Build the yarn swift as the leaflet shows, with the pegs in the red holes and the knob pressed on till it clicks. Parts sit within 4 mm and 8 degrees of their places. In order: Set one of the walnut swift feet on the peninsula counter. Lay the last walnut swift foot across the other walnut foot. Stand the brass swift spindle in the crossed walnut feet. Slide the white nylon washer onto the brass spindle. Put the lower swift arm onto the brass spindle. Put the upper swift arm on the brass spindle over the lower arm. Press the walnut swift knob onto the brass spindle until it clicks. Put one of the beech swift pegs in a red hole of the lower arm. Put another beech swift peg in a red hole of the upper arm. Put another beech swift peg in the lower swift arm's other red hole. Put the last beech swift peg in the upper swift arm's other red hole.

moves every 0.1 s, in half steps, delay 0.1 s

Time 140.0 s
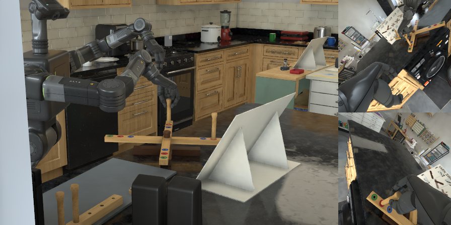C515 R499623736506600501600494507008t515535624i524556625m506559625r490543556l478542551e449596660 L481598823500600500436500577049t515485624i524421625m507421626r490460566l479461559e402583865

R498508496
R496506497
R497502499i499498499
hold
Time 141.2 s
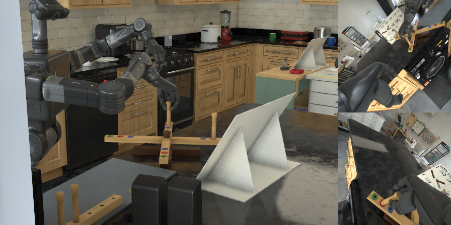C515 R499625736506600501600494507011t515533624i524557625m506560626r490543556l478542551e449598660 L481598823500600500436500577049t515485624i524421625m507421626r490460566l479461559e402583865

Rt500493500i500510500m500508499r500499504l500499503
Rr500499503
Ri500508501m501505500r500498507l501498506
Rr500499504l500499504
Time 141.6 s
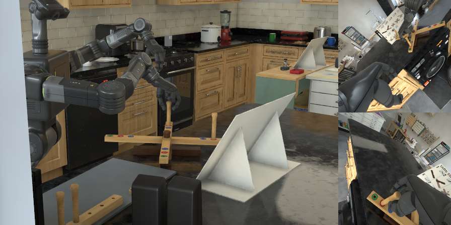C515 R499625736506600501600494507025t515527624i524566625m506567625r490542558l478541553e449598660 L481598823500600500436500577049t515485624i524421625m507421626r490460566l479461559e402583865

Rt500499500r500500504l500500503
Rr500500502l500500502
Rr500500502
Rr500500502
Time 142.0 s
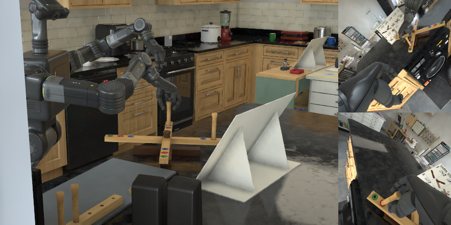C515 R499625736506600501600494507029t515525624i524569626m507569625r490541564l478540558e449598660 L481598823500600500436500577049t515485624i524421625m507421626r490460566l479461559e402583865

Rr500500502l501500501
R496494497e501492502
R496472497r500499501l500500501e502476499
R498446496e504464503
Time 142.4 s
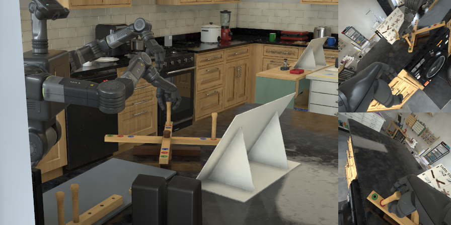C515 R499625736506600501600494507029t515525624i524569626m507569625r490541566l479540559e449597660 L481598823500600500436500577049t515485624i524421625m507421626r490460566l479461559e402583865

R497418488
R491404476
R482418444500502500500
R474450413501504502500
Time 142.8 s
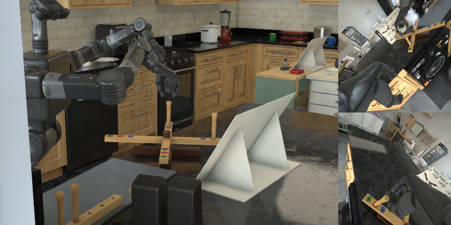C515 R498608733506600501600494507029t515525624i524569626m507569625r490540566l478540559e449589659 L481599823500600500436500577049t515485624i524421625m507421626r490460566l479461559e402583865

R468480391501506502500
R466496386501506502500
R467504387499506503500e459512404
R467506387499506503500e451508406
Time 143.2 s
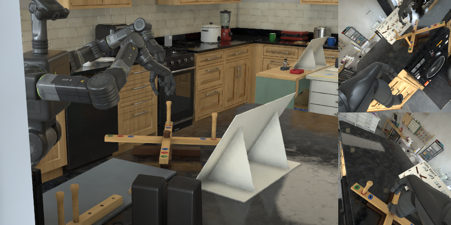C515 R492605712506600501600494503029t515525624i524569626m507569625r490540566l478540559e444589643 L481598822500600500436500577049t515485624i524421625m507421626r490460566l479461559e402583865

R467504387498506501500
R467502389500504500500
R467506387501504502500
R467504387499506503500
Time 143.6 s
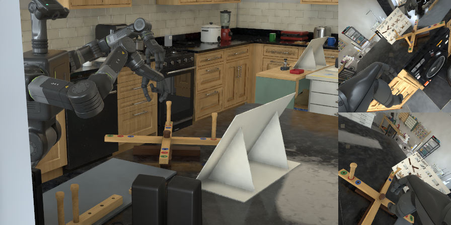C515 R485606689506600501600494499029t515525624i524569626m507569625r490540566l478540559e432591624 L481599823500600500436500577049t515485624i524421625m507421626r490460566l479461559e402583865

R467504387499506503500
R467504389499506503500
R468504387501506502500
R468504387500506500500
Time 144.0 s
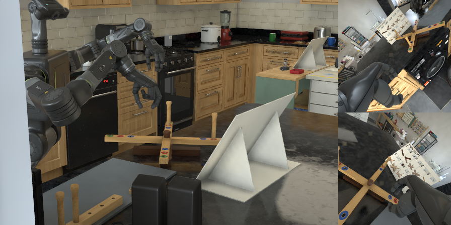C515 R478607667504600501600496495029t515525624i524569626m507569625r490540566l478540559e416594609 L481598823500600500436500577049t515485624i524421625m507421626r490460566l479461559e402583865

R468504387500506500500e396492448
R467504387499506503500e395486455
R467506389
R468506391501504502500
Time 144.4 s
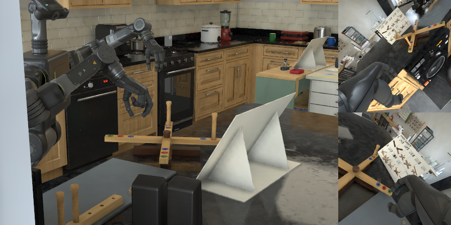C515 R472608644503600501600497491029t515525624i524569626m507569625r490540566l478540559e395593598 L481598822500600500436500577049t515485624i524421625m507421626r490460566l479461559e402583865

R469504388500506500500
R468504387500506500500
R469504388498506501500
R469504388499506503500
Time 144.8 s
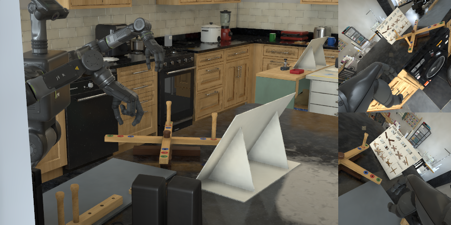C515 R465609621503600501599497488029t515525624i524569626m507569625r490540566l478540559e374590594 L481598822500600500436500577049t515485624i524421625m507421626r490460566l479461559e402583865

R469506388501506502500
R469506388500506500500
R469506388498506501500
R469504388498506501500
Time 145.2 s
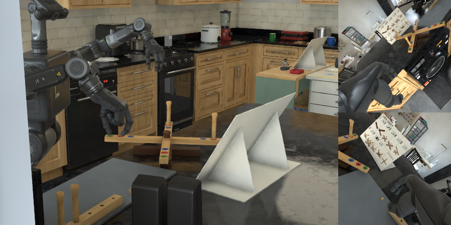C515 R458611599502600500599498483029t515525624i524569626m507569625r490540566l478540559e360586594 L480598822500600500436500577049t515485624i524421625m507421626r490460566l479461559e402583865

R469504388501506502500
R470504390500506500500
R469506388498506501500
R470506390498506501500
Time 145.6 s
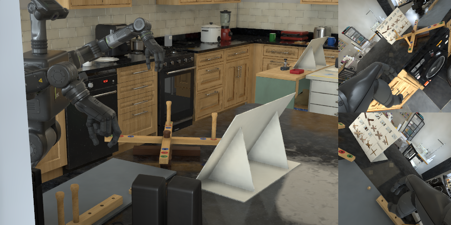C515 R452612576502600501598498479029t515525624i524569626m507569625r490540566l478540559e354583595 L480598822500600500436500577049t515485624i524421625m507421626r490460566l479461559e402583865

R471504392499506503500
R471504392
R472504389498506501500
R471506392498506501500
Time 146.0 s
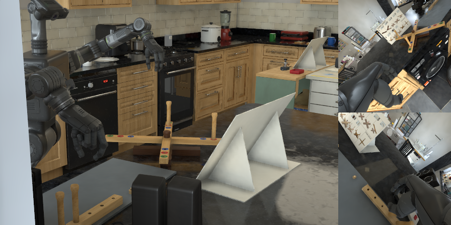C515 R445613553501600501597500476029t515525624i524569626m507569625r490540566l478540559e356584595 L480598822500600500436500577049t515485624i524421625m507421626r490460566l479461559e402583865

R476516412
R482526433498504501500
R491528462
R497524484
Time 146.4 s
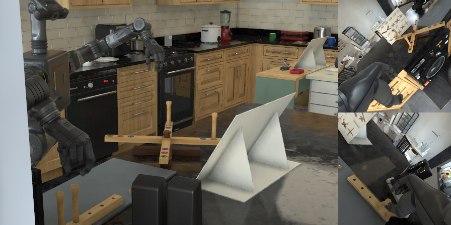C515 R440617536500600500596500473029t515525624i524569626m507569625r490540566l478540559e364587594 L480598822500600500436500577049t515485624i524421625m507421626r490460566l479461559e402583865

R500514500
hold
hold
hold
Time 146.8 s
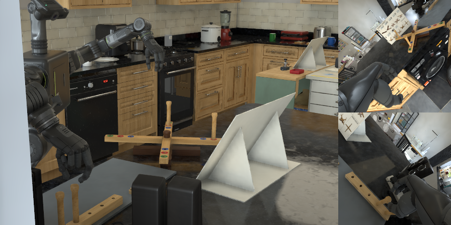C515 R440620535500600500596500473029t515525624i524569626m507569625r490540566l478540559e364587594 L480598822500600500436500577049t515485624i524421625m507421626r490460566l479461559e402583865

R503498501
hold
hold
R501498502
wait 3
R504498505
R505498506
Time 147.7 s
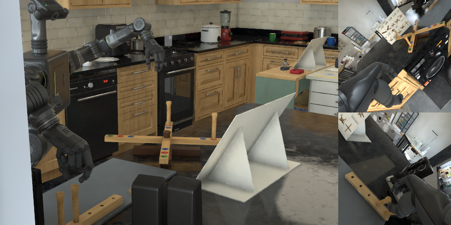C515 R440620535500600500596500473029t515525624i524569626m507569625r490540566l478540559e364587594 L480598822500600500436500577049t515485624i524421625m507421626r490460566l479461559e402583865

hold
hold
R501502502
R499516503
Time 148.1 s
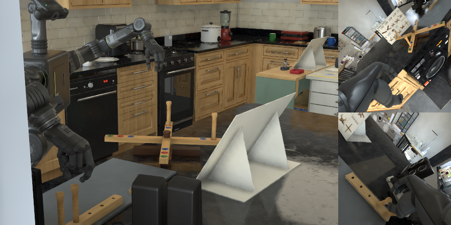C515 R440620536500600500596500473029t515525624i524569626m507569625r490540566l478540559e364587594 L480598822500600500436500577049t515485624i524421625m507421626r490460566l479461559e402583865

R500534504
R499544503
R499544503
R501540502
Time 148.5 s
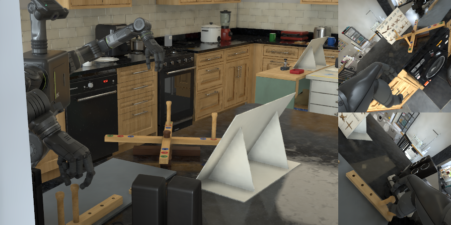C515 R440626536500600500596500473029t515525624i524569626m507569625r490540566l478540559e362586594 L480598822500600500436500577049t515485624i524421625m507421626r490460566l479461559e402583865

R501532502
R500516500
hold
hold
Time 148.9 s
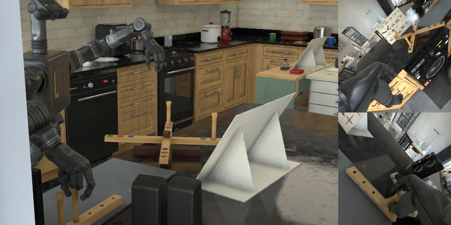C515 R440633536500600500596500473029t515525624i524569626m507569625r490540566l478540559e361586594 L480598822500600500436500577049t515485624i524421625m507421626r490460566l479461559e402583865

R501498502
hold
Rt500504501i500493500m500494500
Rt500510501i500488500m500489500
Rt500511501i500493500m500489500
Rt500505500i500494500m500494500
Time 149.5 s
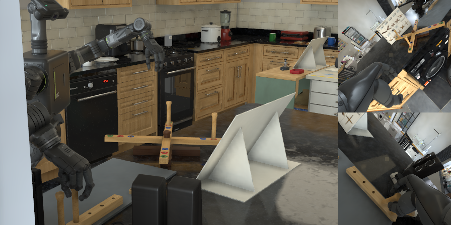C515 R440633536500600500596500473020t515528625i524563626m507564626r490540566l478540559e361586594 L480598822500600500436500577049t515485624i524421625m507421626r490460566l479461559e402583865

Rt500502499i500497499m500499499
Rt500507497i499495498m499497498r500500499l501500499
Rt501512496i499494498m499495497r500500497l501500497
Rt501513495i499495498m499493497
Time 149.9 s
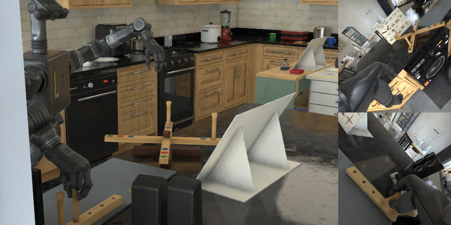C515 R440633536500600500596500473010t515533625i524557625m506560625r490540566l478540559e361586594 L480598822500600500436500577049t515485624i524421625m507421626r490460566l479461559e402583865

R501484502t500512496i499495499m500492497r500500497
R503460501t500507498i499498499m500494498r500500497l500500498
R503438516500496500500t499507498l500500498
R505426539500488500500r500500497l500501498
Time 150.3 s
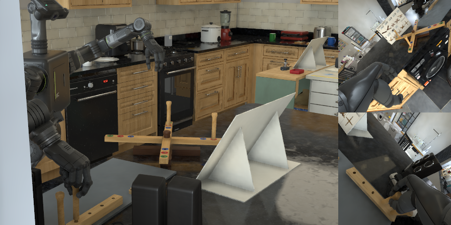C515 R440630536500600500596500473007t516535624i523555625m506560625r490540562l479540556e361586594 L480598822500600500436500577049t515485624i524421625m507421626r490460566l479461559e402583865

R507436570500480500500r500500497l501501498
R509460598502472499500e459486506
R508482616502468499500t500509497i500497499m500493497r500501497l500501498e454492506
R508490620502466499500t500510497i500496499e460490508
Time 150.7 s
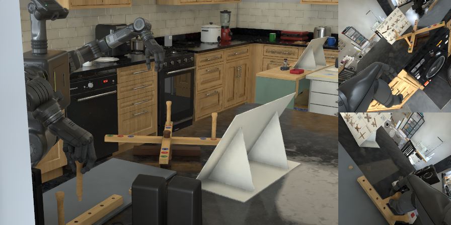C515 R441618548501600500599499485007t515535624i523555624m506560625r491540559l479541553e356584595 L480598822500600500436500577049t515485624i524421625m507421626r490460566l479461559e402583865

R511492621502466499500t500512496m500492496l499501498e466492507
R510494619503466501500r499501499e480492505
R512492618502466499500m500491496e482498504
R511494621502464499500i499496499r499502499e488498503
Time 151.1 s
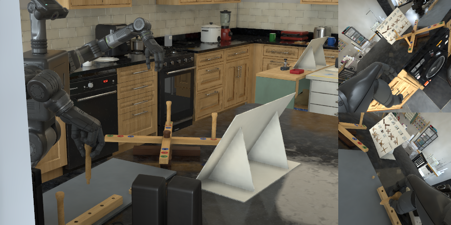C515 R443616572501600500600499508007t516535624i524554624m506559625r490541557l478542551e349582596 L480598822500600500436500577049t515485624i524421625m507421626r490460566l479461559e402583865

R512490618504466498500
R510494619503466501500
R510492619502464499500
R511492617502466499500t499510497i499497499m499492497
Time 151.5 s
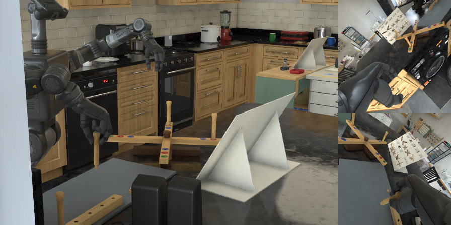C515 R445615597501600501595498532007t516535624i523554625m507559625r490543556l478542551e348582597 L480598822500600500436500577049t515485624i524421625m507421626r490460566l479461559e402583865

R512490618504466498500t499512496i499496498
R512492618502466499500t499510497i499497499m499493497
R511492617502466499500t499508498i499498499
R510492619502466499500i500499499
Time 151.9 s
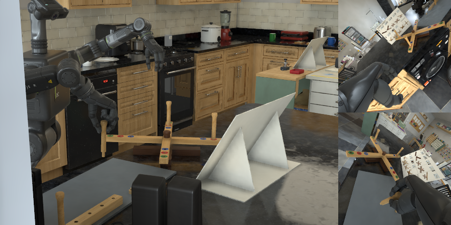C515 R447613620502600502584497554007t515535624i523554624m506559625r490543556l478542551e353583595 L480598822500600500436500577049t515485624i524421625m507421626r490460566l479461559e402583865

R510492619502466499500t499508498
R509492617502466499500m500494497
R511492617502466499500
R511490617502466499500
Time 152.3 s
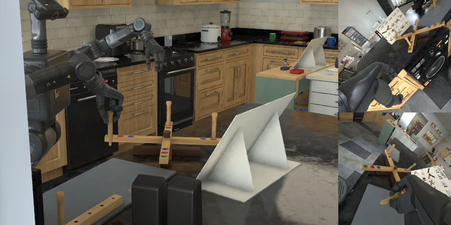C515 R449612645502600503569497573007t515535624i524554624m506559625r490543556l478542551e367588594 L480598822500600500436500577049t515485624i524421625m507421626r490460566l479461559e402583865

R509492617502466499500e606520514
R508492616502466499500e608514522
R507492618502466499500e616510534
R509492617502466499500
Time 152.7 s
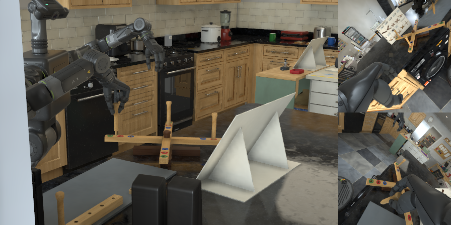C515 R451610669502600504549496587007t515535624i524554624m506559625r490543556l478542551e388592596 L481598822500600500436500577049t515485624i524421625m507421626r490460566l479461559e402583865

R509502602502470499500
R505520580502476499500
R502532550502486499500
R499534521
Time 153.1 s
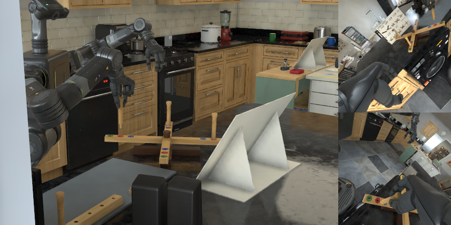C515 R453611690501600504530496595007t515535624i524554624m506559625r490543556l478542551e409595604 L481599823500600500436500577049t515485624i524421625m507421626r490460566l479461559e402583865

R498526501502498499500
R498512496
hold
hold
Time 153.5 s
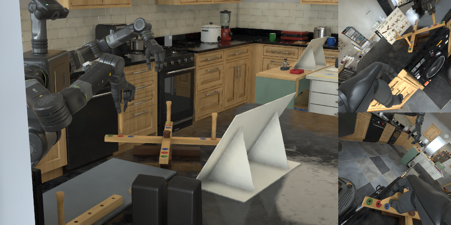C515 R453617693501600505527495596007t515535624i524554624m506559625r490543556l478542551e410598605 L481598822500600500436500577049t515485624i524421625m507421626r490460566l479461559e402583865

hold
hold
hold
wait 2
R498500496
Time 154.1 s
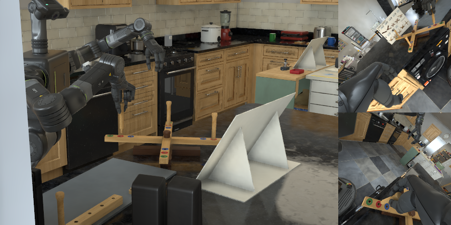C515 R453617693501600505527495596007t515535624i524554624m506559625r490543556l478542551e410598605 L481598823500600500436500577049t515485624i524421625m507421626r490460566l479461559e402583865

R497500495
R497500495
hold
hold
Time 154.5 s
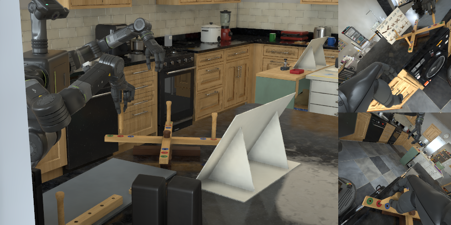C515 R453617692501600505527495596007t515535624i524554624m506559625r490543556l478542551e409598605 L481598823500600500436500577049t515485624i524421625m507421626r490460566l479461559e402583865

R499498498
R497498499497500499500
R496500500496500500500
R494500501496500500500
R493500499496500500500
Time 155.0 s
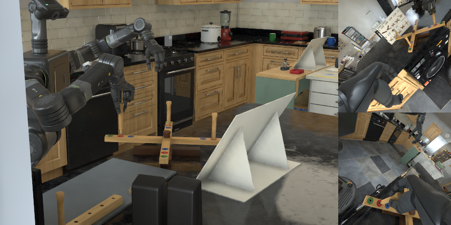C515 R453617692501600503527497596007t515535624i524554624m506559625r490543556l478542551e410597605 L481598823500600500436500577049t515485624i524421625m507421626r490460566l479461559e402583865

R495502498
R497504499
R499506498
R499508498
